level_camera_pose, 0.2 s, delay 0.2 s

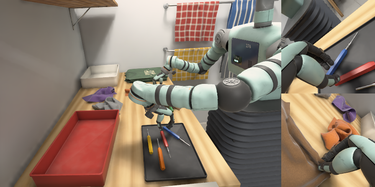R 97 453 1030, 1 100 -6, -100 1 -2, 0, tips 14 32 106, 18 44 106, 6 44 106. L 82 425 556, 0 100 0, -94 0 -35, 21, tips 13 -22 104, 18 -56 105, 4 -56 105. Base. Camera 1258, -2 43 90, 100 5 0
R524613508501600494400501498000t500500500i500500500m500500500 L521606389500600500406500465021t500500500i500500500m500500500 B500500500

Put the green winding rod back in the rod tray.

Rt504536481i497477488m498488493 L522606394500600500422500438020m500501500
